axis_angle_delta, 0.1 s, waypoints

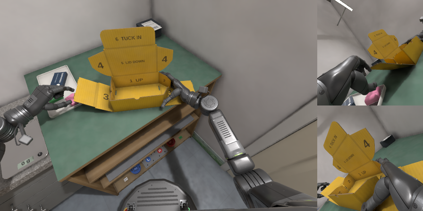R 514 -25 880, -2 98 -17, 99 4 14, 96, tips 15 -37 106, 21 130 107, 4 130 108, -13 131 104, -29 121 88. L 464 328 915, 61 -47 -64, -50 39 -77, 23, tips 15 -21 124, 15 -73 126, 6 -43 74, -10 -40 66, -21 -39 60. Base. Head -2 52. Camera 86 -15 1365, 58 -1 -82, -4 -100 -1

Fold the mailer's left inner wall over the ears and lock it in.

right position: -0.1 0.1 -1.2; rotation: 0.77 0.62 -0.15 2.9; thumb: -0.2 0.2 0.2; index: 0.0 -0.3 0.2; ring: 0.0 0.0 0.0; little: -0.1 0.3 -0.5
left position: 0.2 0.0 -1.2; rotation: 0.63 0.77 0.12 0.1; gripper: 2.2; thumb: 0.0 0.0 0.0; index: 0.0 0.0 0.0; middle: 0.0 0.0 -0.1; ring: 0.0 0.0 -0.1; little: 0.0 0.0 -0.1
head: -0.4 -0.1
